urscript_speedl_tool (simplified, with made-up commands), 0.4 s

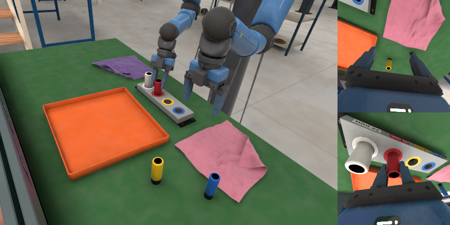R 2 490 859, -12 94 -33, 94 0 -34, 35. L 130 354 534, 0 100 0, 73 0 -68, 94. Base. Camera 569, 6 60 80, 99 -10 0

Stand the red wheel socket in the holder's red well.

right: speedl(in_tool([0.000, 0.000, 0.004, 0.01, 0.01, 0.02]), a=5)
right: rq_move(122)
left: speedl(in_tool([0.000, 0.000, 0.000, 0.00, 0.00, 0.00]), a=5)
left: rq_move(0)
set_base([0.000, 0.000, 0.000])
